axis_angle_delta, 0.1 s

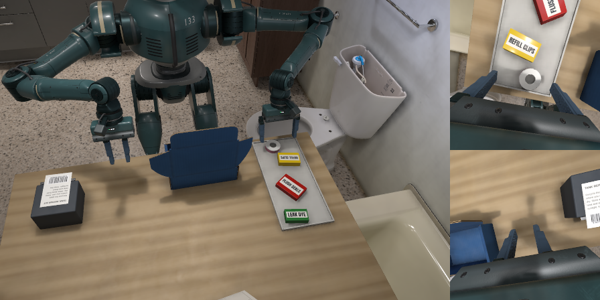R 486 -218 143, 35 0 -94, -2 -100 0, 34. L 423 313 61, 29 0 -96, -1 -100 -1, 110. Base. Camera 1167 -98 924, -63 19 -75, 24 97 4

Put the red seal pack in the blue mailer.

right position: 0.0 0.0 0.0
left position: 0.6 -0.1 4.0; rotation: 0.26 0.11 -0.96 4.2; gripper: 8.2
